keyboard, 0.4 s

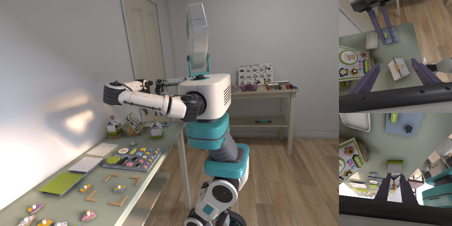R -131 394 1319, -10 74 -67, 98 -4 -20, 27. L -149 354 1202, 12 83 54, 95 7 -32, 96. Base. Camera 1377, -4 29 96, 99 12 0

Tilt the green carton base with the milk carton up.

R> d18 f18 w48 i15 e7 l5 L> d1 r3 w1 k5 e15 j6
